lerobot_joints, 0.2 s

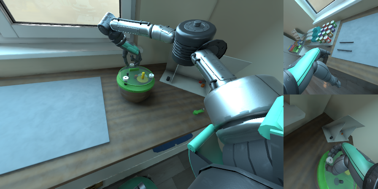R joints 115 30 -109 60 75 -111 127, 623 -332 155, 0 -4 -100, -25 -97 4, 30, tips 15 24 124, 24 70 125, 6 70 125, -10 41 62, -22 40 55. L joints 13 54 38 135 49 -115 38, 389 429 212, 0 0 -100, -86 -51 0, 96, tips 15 12 123, 21 -106 124, 4 -106 125, -13 -107 122, -28 -104 102. Torso joints 181. Base. Head -35 35. Camera 162 -50 448, 54 -47 -70, -56 -82 12
{"right_j1.pos": 114.9, "right_j2.pos": 30.3, "right_j3.pos": -108.8, "right_j4.pos": 60.1, "right_j5.pos": 74.9, "right_j6.pos": -110.6, "right_j7.pos": 127.2, "right_grip.pos": 32, "right_thumb_x.pos": 14.9, "right_thumb_y.pos": 24.2, "right_thumb_z.pos": 124.0, "right_index_x.pos": 23.5, "right_index_y.pos": 69.6, "right_index_z.pos": 125.0, "right_middle_x.pos": 6.5, "right_middle_y.pos": 69.7, "right_middle_z.pos": 125.4, "right_ring_x.pos": -9.6, "right_ring_y.pos": 40.5, "right_ring_z.pos": 61.5, "right_little_x.pos": -21.6, "right_little_y.pos": 40.0, "right_little_z.pos": 55.4, "left_j1.pos": 12.6, "left_j2.pos": 53.8, "left_j3.pos": 37.8, "left_j4.pos": 134.8, "left_j5.pos": 49.4, "left_j6.pos": -115.3, "left_j7.pos": 37.5, "left_grip.pos": 100, "left_thumb_x.pos": 15.1, "left_thumb_y.pos": 12.0, "left_thumb_z.pos": 123.1, "left_index_x.pos": 21.1, "left_index_y.pos": -105.7, "left_index_z.pos": 124.2, "left_middle_x.pos": 4.0, "left_middle_y.pos": -106.2, "left_middle_z.pos": 125.3, "left_ring_x.pos": -12.5, "left_ring_y.pos": -106.9, "left_ring_z.pos": 121.5, "left_little_x.pos": -28.1, "left_little_y.pos": -104.4, "left_little_z.pos": 102.2, "t1.pos": 181.3, "forward.pos": 0.0, "left.pos": 0.0, "turn_left.pos": 0.0, "pan.pos": -34.6, "tilt.pos": 34.9}

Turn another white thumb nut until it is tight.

{"right_j1.pos": 118.4, "right_j2.pos": 39.6, "right_j3.pos": -109.6, "right_j4.pos": 77.0, "right_j5.pos": 68.9, "right_j6.pos": -101.1, "right_j7.pos": 114.1, "right_grip.pos": 32, "right_thumb_x.pos": 14.4, "right_thumb_y.pos": 23.8, "right_thumb_z.pos": 124.0, "right_index_x.pos": 23.5, "right_index_y.pos": 69.4, "right_index_z.pos": 125.0, "right_middle_x.pos": 6.5, "right_middle_y.pos": 70.3, "right_middle_z.pos": 125.3, "right_ring_x.pos": -9.7, "right_ring_y.pos": 40.6, "right_ring_z.pos": 63.8, "right_little_x.pos": -21.7, "right_little_y.pos": 40.1, "right_little_z.pos": 57.8, "left_j1.pos": 12.6, "left_j2.pos": 53.9, "left_j3.pos": 37.7, "left_j4.pos": 134.8, "left_j5.pos": 49.4, "left_j6.pos": -115.3, "left_j7.pos": 37.6, "left_grip.pos": 100, "left_thumb_x.pos": 15.1, "left_thumb_y.pos": 12.0, "left_thumb_z.pos": 123.1, "left_index_x.pos": 21.1, "left_index_y.pos": -105.7, "left_index_z.pos": 124.2, "left_middle_x.pos": 4.0, "left_middle_y.pos": -106.2, "left_middle_z.pos": 125.3, "left_ring_x.pos": -12.5, "left_ring_y.pos": -106.9, "left_ring_z.pos": 121.5, "left_little_x.pos": -28.1, "left_little_y.pos": -104.4, "left_little_z.pos": 102.2, "t1.pos": 181.2, "forward.pos": 0.0, "left.pos": 0.0, "turn_left.pos": 0.0, "pan.pos": -34.7, "tilt.pos": 34.9}
